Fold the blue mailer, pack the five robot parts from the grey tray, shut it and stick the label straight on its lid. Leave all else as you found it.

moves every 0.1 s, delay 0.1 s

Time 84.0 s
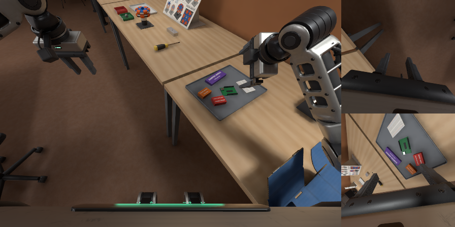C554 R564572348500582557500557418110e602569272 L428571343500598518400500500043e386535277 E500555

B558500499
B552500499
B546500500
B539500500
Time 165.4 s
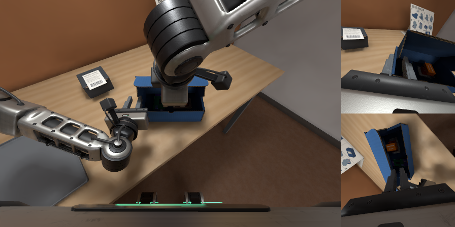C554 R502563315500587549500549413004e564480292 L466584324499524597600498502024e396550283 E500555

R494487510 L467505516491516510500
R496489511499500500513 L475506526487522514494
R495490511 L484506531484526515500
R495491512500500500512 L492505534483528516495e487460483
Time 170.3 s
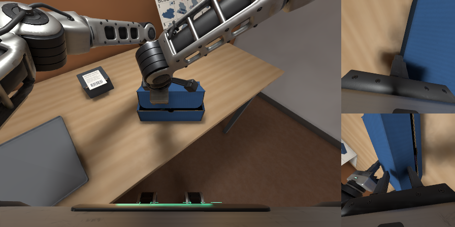C554 R493585331499587549501549413047e553498302 L493601365526597501501501400000e441526307 E500555

R501510502505500500500
R500508499505500500505
R501508496499500499500
R501510492492500499518e500503501
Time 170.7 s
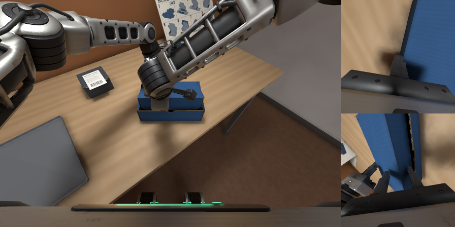C554 R493590329499585553500553415053e551500303 L493601365526597501501501400000e441526307 E500555

R501513489488501500500
R500515486485500500500 L500500500
R500517488485500500500 L500500502
R500518493488500500500 L500500504
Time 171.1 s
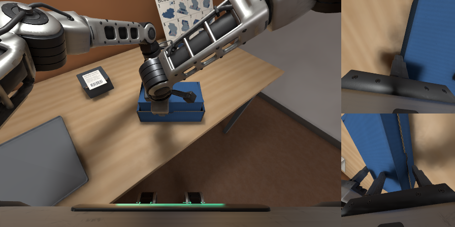C554 R493595325500593536501536407070e553504304 L493602365526597500500500400000e442526307 E500555

R500516497492500500500 L500500506
R500513498495500500500 L500500506
R500508499
hold
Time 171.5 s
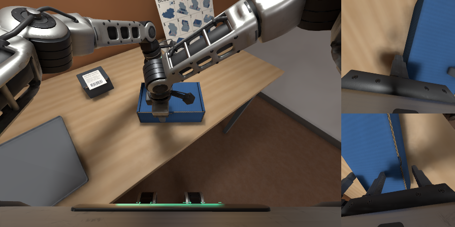C554 R493601324500596527500527404071e553508305 L493602367526597500500500400000e444528307 E500555

hold
R503491500 L496489503
R506479500499499500497 L492477504
R508473502499497500500e513482495 L486470504503499501500e483475499
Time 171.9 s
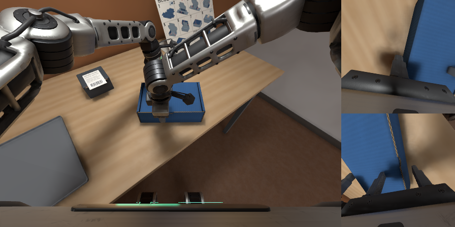C554 R494598323500596526501526404070e556505304 L492598368526597500500500400000e442525307 E500555

R509477502499495499494 L480472503507498502510e474468496
R509482503499492499500 L475479505516495505507e465464492
R509486503498489498500 L475486506523493507500e464465488
R509487502498488498493 L477488505526493507507e473466487
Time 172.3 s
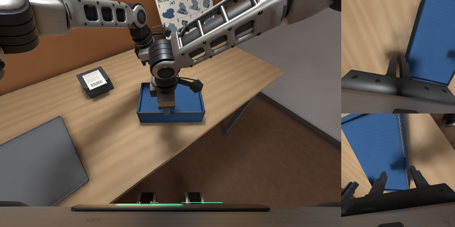C554 R498589324498597525510525404062e562500303 L483588370520596518505517402004e429511304 E500555

R509488502498488498500 L478490504526493507500e486465487
R509490502499489498500 L478492503524493507500
R509490503499489499500 L478493502523493507500
R509491503499489499494 L477495501523494507507e498488495
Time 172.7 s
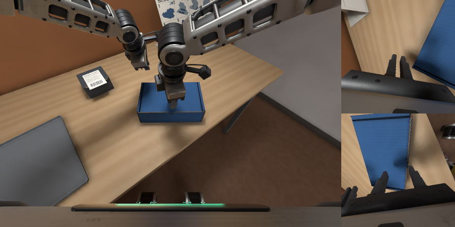C554 R502584325497597522527522406055e568498301 L473584372506584554511553416011e426497299 E500555

R510491503498489499500 L477495501523494507500e485508499
R510492503498489498500 L477494502524493506500
R511492503499489498493 L477493502526493506507e485524503
R514490503498487498500 L472493500532492509500e480540504
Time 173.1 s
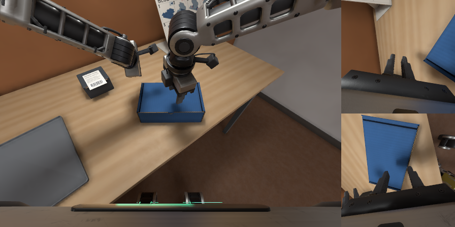C554 R506581327496598519543519412042e573498300 L463582372493561579511579440025e420503299 E500555

R517488504498484498500 L466492498538490511505e478558504
R512492504498488498500 L462494493537489510500e477562499
R505497502499495499500e502500499 L463497488532491508500e480558493
R500500500500499500500 L466505483521494506500e477544487
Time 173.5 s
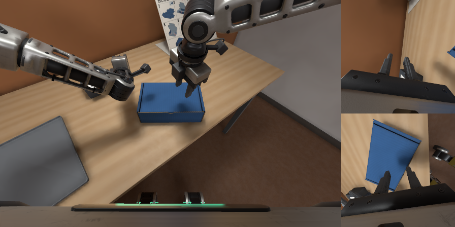C554 R511577328495599516559516421042e578498298 L449579369475514596504599487030e410527299 E500555

R500500500 L471513479e474532482
L474514478e472524478
L474512477e470520474
L472505478e468514470
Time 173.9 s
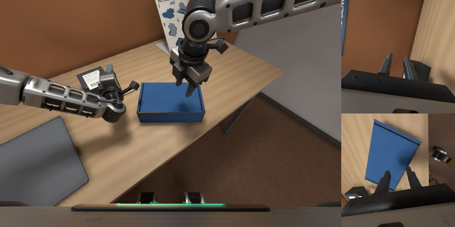C554 R511577328494599516559516421042e579498298 L437584361472500596500600500030e398538290 E500555

L470498479e468508467
L470492482e469500466
L471489485e474494469
L481492491
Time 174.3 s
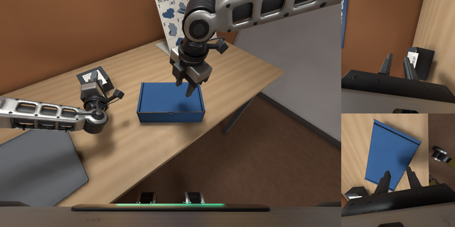C554 R511577328495599516559516421042e579497298 L424582352472500596500600500030e385538276 E500555

L493497496
L499500500
hold
hold
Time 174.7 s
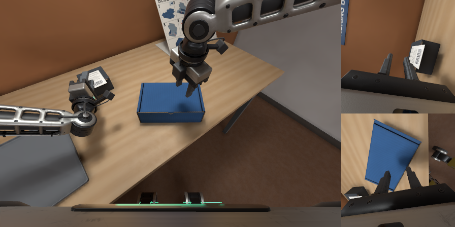C554 R511577328495599516559516421042e579497298 L421581350472500596500600500030e384538273 E500555

hold
R495500510499489498492 L502513492
R491500519497479497483 L503526485
R489501523496475497500 L503534485
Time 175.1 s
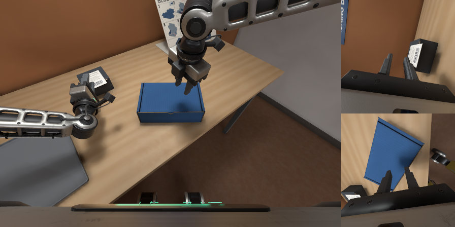C554 R509577332495599513571513431025e576500300 L421586347472500596500600500030e385541274 E500555

R490501523497475497492 L501532490
R490501522497475497500 L498526505
R489500522497475497492 L493518520
R490501523497474497500e475510507 L493509525
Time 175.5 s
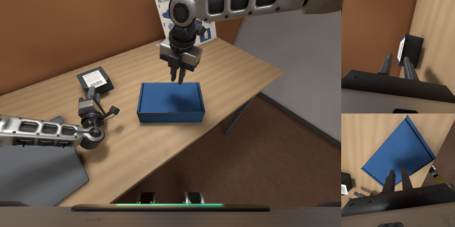C554 R505577342496600506592506461008e569507304 L420598349472500596500600500030e389547276 E500555

R490501523497474497492 L494504522
R490500523498475496500 L495500516
R491500521498476497500 L496500511500500500470
R494500513499485498500 L498500506
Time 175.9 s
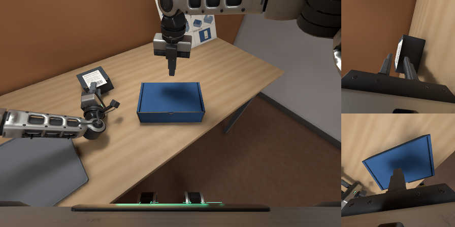C554 R501577351499600500600501497000e557512306 L418598356472500596500600500025e390547278 E500555

R498500505
R500500501500499500500
hold
hold
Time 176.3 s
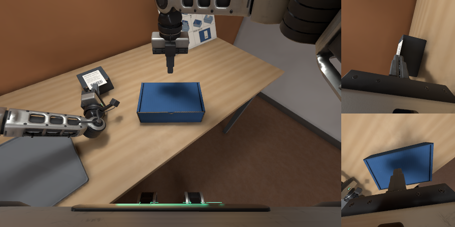C554 R500577352500600499600500502000e555513306 L418598357471500596500600500000e390547278 E500555

hold
L502497496
L503494491
L505490485
L506485481
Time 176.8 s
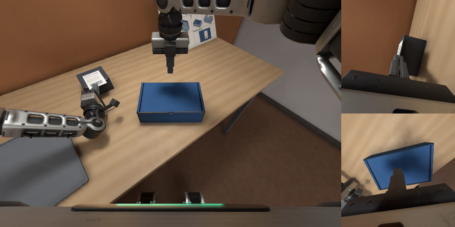C554 R500577352500600500600500502000e555513306 L419597354472500596500600500000e389546277 E500555

L513478473500501500500
L523475465500503500500
L537481466500509500500
L550491473501514500500
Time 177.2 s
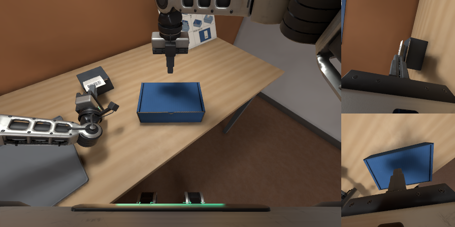C554 R500577353500600500600500502000e555513306 L427588342475501597500600499000e385544273 E500555

L558495482501516500500
L561494488500516500500
L563493491500517500500
L563494492500517500500e523508522
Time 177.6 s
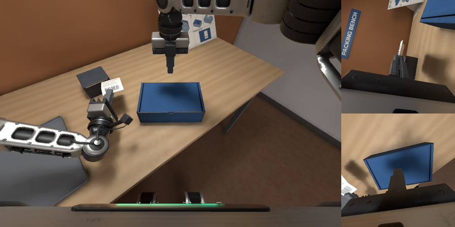C554 R500577352500600500600500502000e555513306 L451585334498500600500600500000e391549279 E500555

L563496493500517500500e527507524
L563497494500517500500e529507523
L563499494500516500500e531508522
L560500494500514500500e534509520
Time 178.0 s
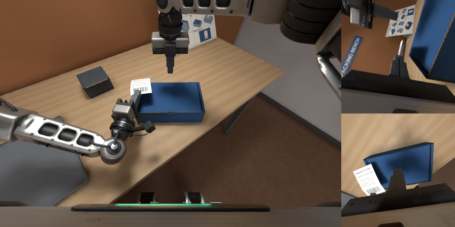C554 R500577352500600500600500502000e555513306 L479583331523500597500600500000e404552289 E500555

L551501495500509500500e534511516
L538502496e530512511
L520501497e519507506
L506500499e506502502
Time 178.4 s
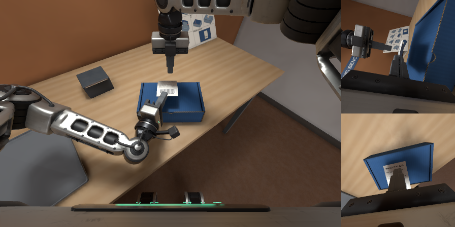C554 R500577352500600500600500502000e555512306 L498583329533500594500600500000e416556294 E500555

hold
hold
R500507500 L499508503
R500515499 L499516506500499500500
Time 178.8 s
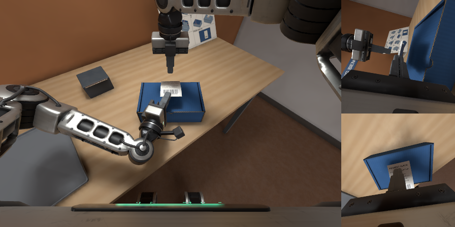C554 R500577353500600500600500502000e555513306 L499583330533500594500600500000e416557294 E500555

R500524499 L500519505
R500528500e498511501 L500516502
R500529500 L500512499
R500526500 L500509499
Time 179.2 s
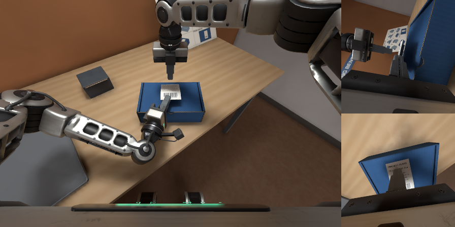C554 R500588352500600500600500502000e554518307 L499591331532500595500600500000e417560292 E500555

R500523500 L500505499
R500519500
R500514500 L500500500
R500510500 L500500500500500500513
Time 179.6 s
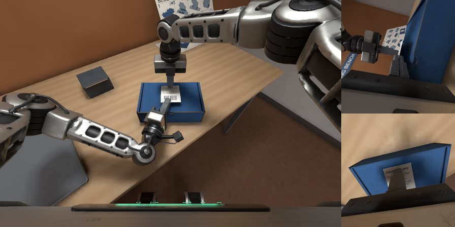C554 R500597352500600499600500502000e553523307 L499593331532500595500600500000e418561292 E500555

L500498500
L500496498
R500505500 L497497491
L493498481e496502497
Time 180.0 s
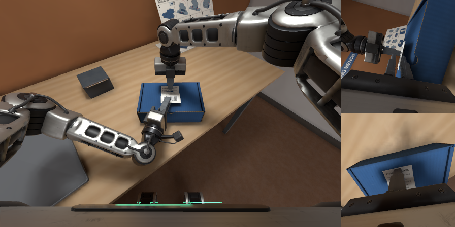C554 R500598353500600500600500502000e553524307 L498592330532500595500600500013e417561292 E500555

L490500472e495505495
L492502469e493513488
L505507475e502522485
L519512484
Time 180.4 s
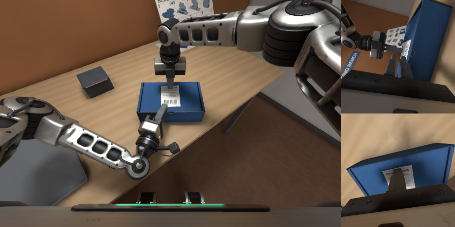C554 R500598353500600500600500502000e553524308 L495592318532501595500600500013e415566288 E500555

L517517493500501500500
L507518501
L500514507
R500505498 L500507510
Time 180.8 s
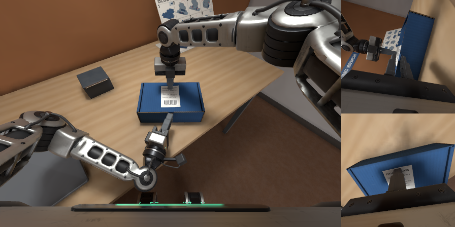C554 R500598353500600500600500502000e553524308 L501599316533500595500600500013e420571286 E500555

R500505489 L500502508
R500505478
R501505470e516491499
R501506468e513489499
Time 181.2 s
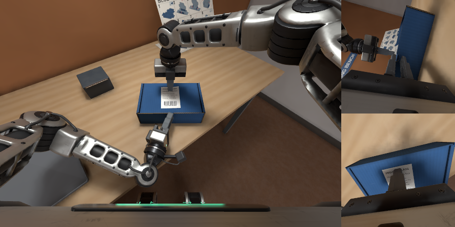C554 R500598348500600501600500501000e557521307 L501600318533500594500600500013e420571286 E500555

R501506469e512493499
R501505469e511495499
R501505468e509495499
R501503470 L500500500
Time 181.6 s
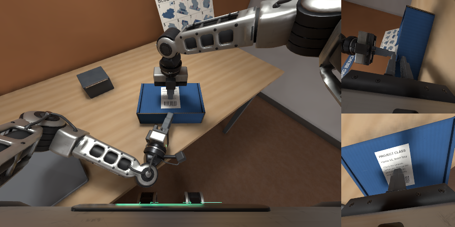C554 R501598336500600501600500501000e562517307 L501600318533500594500600500013e420571286 E500555

R500493480 L500500496
R500483491 L500500491
R500484499 L500500492
hold
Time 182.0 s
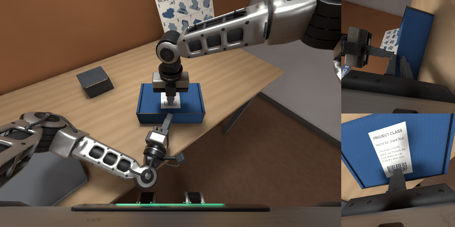C554 R501594329500600500600500502000e564514306 L501600316533500595500600500013e420572285 E500555

hold
hold
R505487501 L498494499e499496503
R513473501500500500510 L493485499e493491504
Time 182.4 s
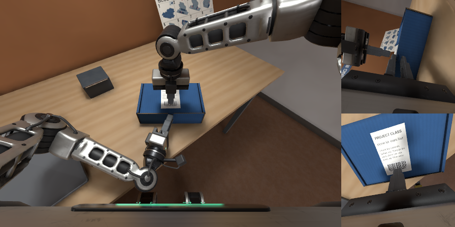C554 R501593329500600500600500502000e565513306 L501599315533500594500600500013e420571286 E500555

R528467502 L478474501e476481502
R541469503500500500530 L463467504500500500514e460470499
R550475503 L452469506e450463492
R555480503500500500520 L447475508501500500529e445464478
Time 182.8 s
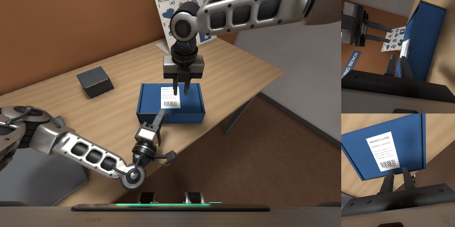C554 R514580330500600500600500502030e581505300 L489588316533501594500600499027e404559285 E500555

R557485504 L444481509e441467461
R553488503 L447486509e448469455
R533494502 L466492505
R512498501
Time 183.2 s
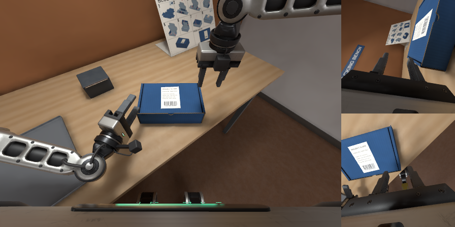C554 R537573331499600500600501501050e597504292 L467580320533500594500600500051e384547270 E500555

hold
hold
hold
hold
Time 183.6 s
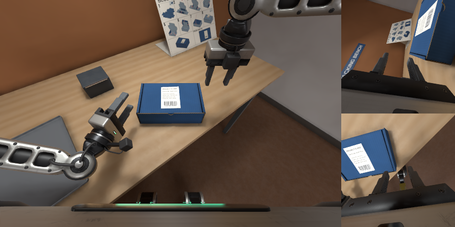C554 R538573331500600500600500502050e597504292 L466580320533500594500600500051e384547269 E500555

hold
hold
hold
hold
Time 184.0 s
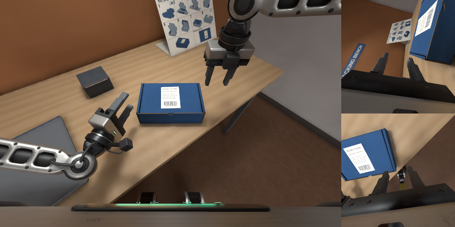C554 R538573331500600500600500501050e597504292 L466580320533500594500600500051e384547270 E500555

hold
hold
hold
hold
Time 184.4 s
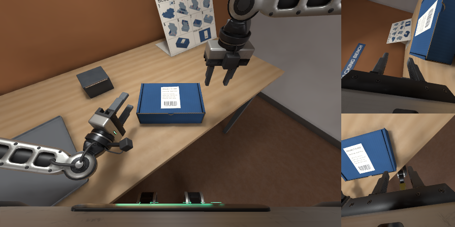C554 R538573331500600500600500501050e597504292 L466580320533500594500600500051e384547269 E500555

done
